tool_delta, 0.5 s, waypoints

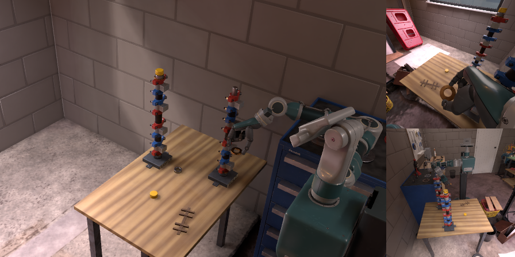R 228 962 1278, -19 87 -45, -93 -1 37, 25, tips 15 19 124, 15 71 125, 7 45 62, -10 42 56, -22 42 51. Base. Camera 1248, 4 57 82, 100 -6 0

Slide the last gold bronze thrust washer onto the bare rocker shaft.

R477479353494500513485t501515497i502486497m500499501r500499501l501500501 B500500500
